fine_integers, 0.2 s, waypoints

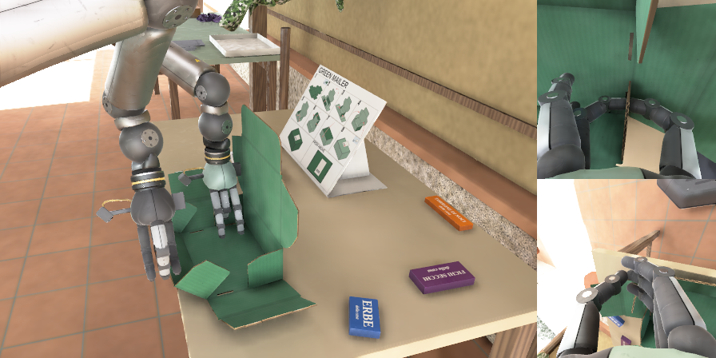R 372 -129 106, 0 -49 -87, 2 87 -49, 0, tips 0 -7 145, 23 2 146, 0 7 148, -23 6 146. L 553 116 34, 0 -7 -100, 1 100 -7, 0, tips 0 10 127, 23 -79 145, 0 -6 129, -23 -79 145. Base. Camera 300 -792 631, 34 82 -47, 93 -38 1
37235,-12868,10637,271,30382,-7949,0,0,-672,14493,2303,222,14612,0,747,14762,-2303,634,14582,55270,11609,3353,80,31380,-1140,0,0,1038,12713,2303,-7906,14493,0,-550,12852,-2303,-7906,14493,0,0,0

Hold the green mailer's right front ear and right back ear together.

38670,-12857,10484,265,30388,-7953,0,0,-348,14337,2303,208,14613,0,271,14556,-2303,600,14585,55039,11699,2406,112,31453,-1117,0,0,-539,11715,2303,-7868,14511,0,1976,10895,-2303,-7868,14511,2,0,3
